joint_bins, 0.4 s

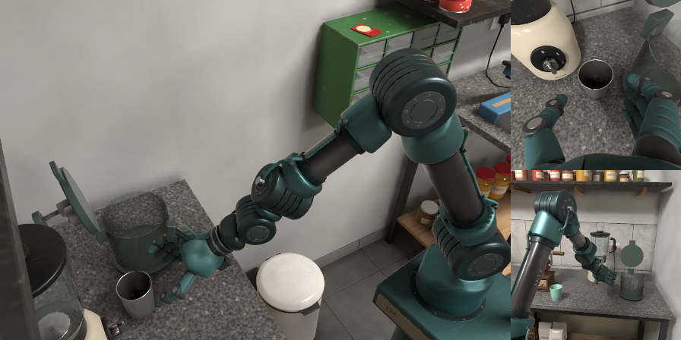R joints 30 25 119 -1 -16 90, 599 -331 106, 69 -39 -62, -49 -87 -1, 93, tips 0 -56 144, 35 55 146, 12 55 146, -12 55 146, -35 55 146. Camera 764 230 896, -44 -61 -67, -81 59 -1

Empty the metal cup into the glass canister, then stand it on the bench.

128 150 110 128 125 128 183 128 130 128 128 126 128 128 126 128 128 126 128 128 126 128
